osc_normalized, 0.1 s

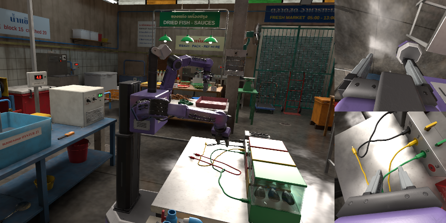R 546 -167 889, 17 53 -83, 95 -30 0, 43. L 364 459 1112, 0 0 -100, 0 -100 0, 94. Base. Camera 539 -1496 1357, -24 95 -22, 97 25 5

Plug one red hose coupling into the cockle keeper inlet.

[-0.024, -0.011, -0.004, -0.028, 0.011, 0.109, 0.08, 0.000, 0.000, 0.000, 0.000, 0.000, 0.000, -1.00, 0.000, 0.000, 0.000]
